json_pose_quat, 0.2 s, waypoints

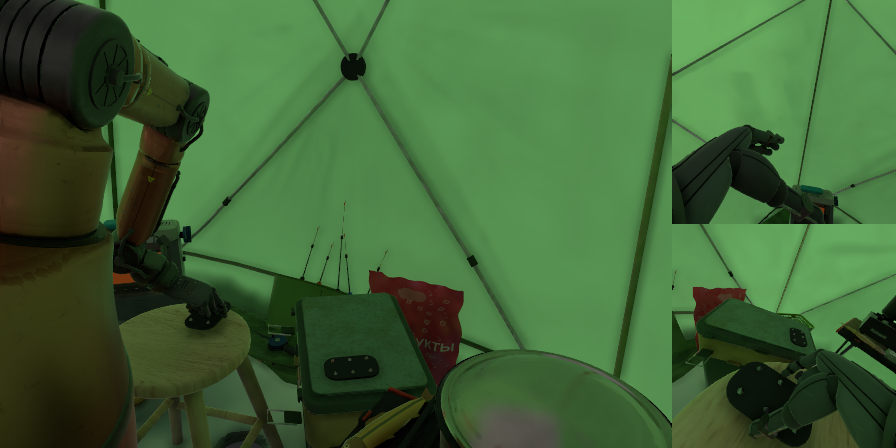R 391 -370 481, 30 -29 -91, -70 -71 0, 44, tips 13 -2 105, 13 73 105, 5 37 56, -8 34 51. L 527 -7 952, 46 -76 -45, -87 -30 -39, 81, tips 13 10 103, 18 -89 104, 3 -89 105, -11 -90 102. Camera -533 -167 1024, 82 -45 -36, -48 -88 0
{"right": {"position": [0.391, -0.370, 0.481], "rotation": [0.080, 0.904, -0.370, 0.199], "gripper": 0.044, "thumb": [0.013, -0.002, 0.105], "index": [0.013, 0.073, 0.105], "middle": [0.005, 0.037, 0.056], "ring": [-0.008, 0.034, 0.051]}, "left": {"position": [0.527, -0.007, 0.952], "rotation": [0.147, 0.629, -0.575, 0.503], "gripper": 0.081, "thumb": [0.013, 0.010, 0.103], "index": [0.018, -0.089, 0.104], "middle": [0.003, -0.089, 0.105], "ring": [-0.011, -0.090, 0.102]}}

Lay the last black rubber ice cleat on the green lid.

{"right": {"position": [0.376, -0.416, 0.488], "rotation": [0.073, 0.914, -0.345, 0.199], "gripper": 0.029, "thumb": [0.013, 0.015, 0.107], "index": [0.014, 0.054, 0.103], "middle": [0.005, 0.037, 0.055], "ring": [-0.008, 0.034, 0.049]}}
